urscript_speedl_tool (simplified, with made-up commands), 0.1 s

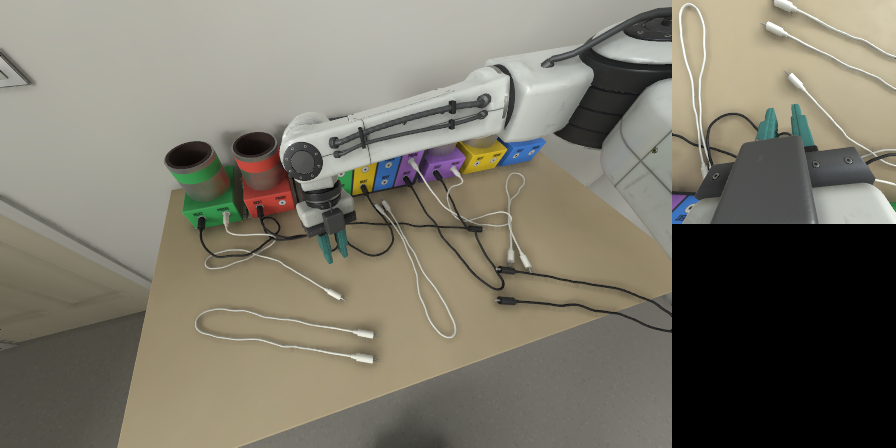R -2 409 221, 16 92 -35, -91 0 -42, 22. Base. Head -14 54. Camera 497, 0 81 58, 100 0 0

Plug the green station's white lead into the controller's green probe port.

speedl(in_tool([0.054, 0.055, 0.023, 0.48, 0.00, -1.14]), a=5)
rq_move(194)
set_base([0.000, 0.000, 0.00])
set_head([0.00, 0.00])
